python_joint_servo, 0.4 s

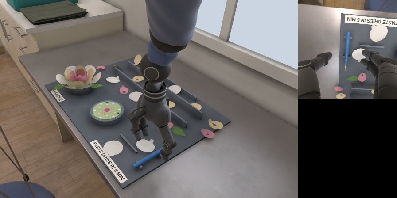R joints 57 95 -105 117 -44 -18 34, 321 -649 84, 0 -1 -100, 33 94 0, 87, tips 0 -57 177, 15 52 178, -15 52 178. Torso joints 923. Base. Camera -132 -900 634, 69 41 -60, 53 -85 3
arm.servo_j([0.989, 1.656, -1.841, 2.048, -0.762, -0.322, 0.593])
arm.gripper.move(0.087)
arm.move_thumb(0.000, -0.057, 0.177)
arm.move_index(0.015, 0.052, 0.178)
arm.move_middle(-0.015, 0.052, 0.178)
torso.move(0.923)
base.move(0.000, 0.000, 0.000)

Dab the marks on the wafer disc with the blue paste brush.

arm.servo_j([0.968, 1.642, -1.856, 2.027, -0.721, -0.324, 0.578])
arm.gripper.move(0.059)
arm.move_thumb(0.000, -0.041, 0.177)
arm.move_index(0.015, 0.038, 0.178)
arm.move_middle(-0.015, 0.038, 0.178)
